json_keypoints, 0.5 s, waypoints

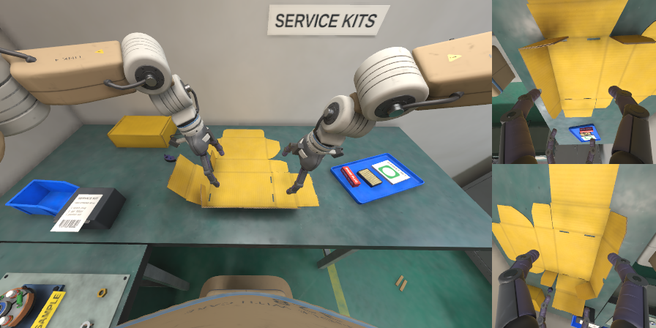R 421 -126 938, 23 24 -94, -97 1 -24, 111, tips 0 -65 146, 0 63 147. L 439 86 939, -1 -31 -95, 100 -1 -1, 111, tips 0 64 147, 0 -63 147. Base. Head 0 48. Camera 104 1 1326, 66 0 -75, 0 -100 0
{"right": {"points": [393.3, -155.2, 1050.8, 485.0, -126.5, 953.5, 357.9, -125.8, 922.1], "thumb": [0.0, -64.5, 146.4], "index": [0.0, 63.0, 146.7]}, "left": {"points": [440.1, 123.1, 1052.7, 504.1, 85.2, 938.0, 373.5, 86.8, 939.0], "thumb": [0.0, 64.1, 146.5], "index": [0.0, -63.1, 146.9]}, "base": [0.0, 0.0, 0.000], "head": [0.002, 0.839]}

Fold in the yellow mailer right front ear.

{"right": {"points": [363.6, -165.1, 1035.9, 439.7, -136.7, 934.6, 343.2, -135.7, 911.0], "thumb": [0.0, -51.8, 145.5], "index": [0.0, 41.0, 142.7]}, "left": {"points": [440.0, 73.1, 1002.7, 492.9, 35.3, 888.2, 384.9, 36.7, 888.8], "thumb": [0.0, 51.7, 146.6], "index": [0.0, -50.0, 146.8]}, "base": [0.3, 0.1, 0.000]}
